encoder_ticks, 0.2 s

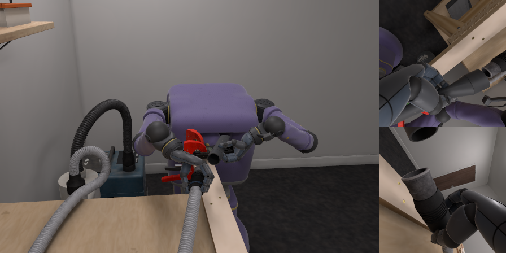R joints 100 13 -29 50 64 -67 -57, 813 -157 998, 57 7 -82, 33 89 31, 35, tips 14 11 106, 26 62 107, 7 62 107. L joints 97 21 -56 87 108 -65 154, 607 -49 1017, 3 -99 15, 6 15 99, 8, tips 17 -29 105, 26 -53 106, 7 -53 106. Torso joints 143. Camera 1590 -270 1491, -93 11 -36, 11 99 1
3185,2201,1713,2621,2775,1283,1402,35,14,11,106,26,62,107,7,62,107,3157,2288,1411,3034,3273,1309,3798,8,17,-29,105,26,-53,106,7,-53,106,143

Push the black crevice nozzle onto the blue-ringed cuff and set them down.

3204,2197,1672,2625,2764,1304,1459,20,22,61,85,26,27,89,7,39,99,3170,2254,1396,2991,3272,1303,3822,0,24,-67,82,26,-25,89,7,-36,97,142
